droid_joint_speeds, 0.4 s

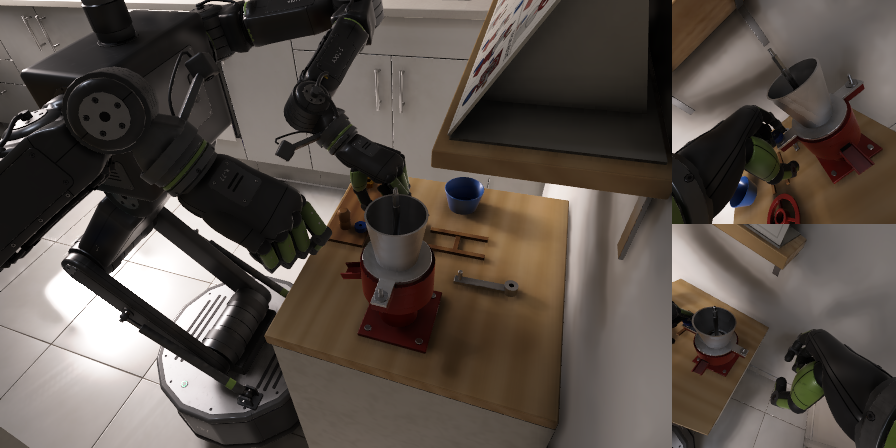R joints 100 69 -69 112 -95 84 -133, 467 -287 323, 0 18 -98, 100 0 0, 16, tips 17 25 106, 17 68 108, 6 44 74, -10 40 66, -22 39 60. L joints 98 18 -103 111 39 -75 98, 507 -38 167, 26 -9 -96, -95 15 -27, 32, tips 15 -17 124, 16 -85 126, 7 -44 74, -10 -40 66, -21 -39 59. Torso joints 341. Base. Camera 687 -588 686, -34 65 -68, 92 37 -10

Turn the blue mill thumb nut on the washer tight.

[-0.01, -0.01, 0.00, -0.02, 0.00, -0.01, -0.01, 0.83, 0.000, 0.000, 0.000, 0.000, 0.000, 0.000, 0.000, 0.000, 0.000, 0.000, 0.000, 0.000, 0.000, 0.000, 0.000, 0.00, 0.18, -0.02, 0.08, -0.03, 0.07, -0.07, 0.74, 0.000, 0.000, 0.000, 0.000, 0.005, 0.001, 0.000, 0.000, 0.000, 0.000, 0.000, 0.000, 0.000, 0.000, 0.000, 0.000, 0.000, -0.001, 0.001]
